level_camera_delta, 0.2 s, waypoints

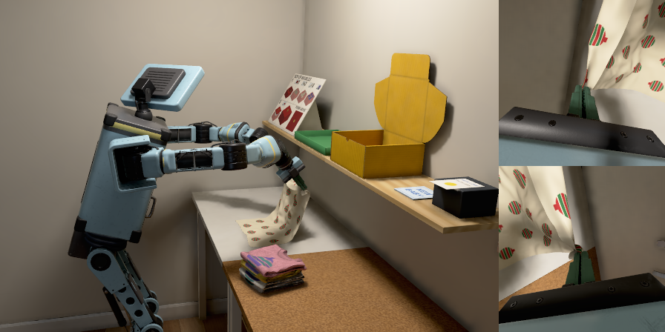R 235 595 1931, 60 79 14, 76 -61 20, 1. L 173 594 2177, 60 79 14, -77 61 -19, 3. Base. Camera 1636, 0 25 97, 100 -1 0

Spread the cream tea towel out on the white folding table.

R500500500500500500499 L500500500500500500503
